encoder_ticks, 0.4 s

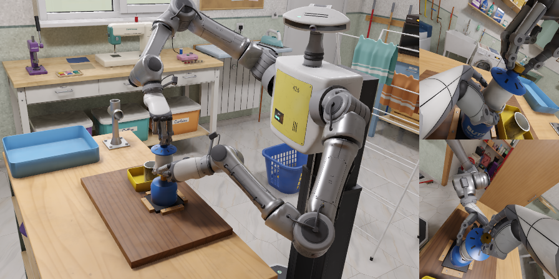R joints 116 52 -124 99 -15 34 107, 571 -27 266, 0 0 -100, 1 100 0, 21, tips 15 29 134, 26 68 135, 7 66 135, -11 47 60. L joints 34 39 -39 125 -161 57 -70, 564 -19 161, 25 -85 -47, -96 -28 0, 43, tips 12 -11 134, 17 -92 135, 7 -48 68, -11 -46 60. Torso joints 789. Base. Camera 919 1141 818, -36 -84 -41, -92 38 4
3365,2641,636,3177,1878,2433,3263,21,15,29,134,26,68,135,7,66,135,-11,47,60,2432,2490,1609,3471,218,2701,1255,43,12,-11,134,17,-92,135,7,-48,68,-11,-46,60,789,0,0,2048

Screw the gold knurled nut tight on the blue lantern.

3327,2621,680,3112,1874,2557,3149,35,14,24,134,25,76,135,7,75,135,-11,44,66,2432,2490,1609,3470,218,2701,1255,28,15,-25,133,17,-77,134,7,-48,67,-11,-46,61,789,0,0,2048
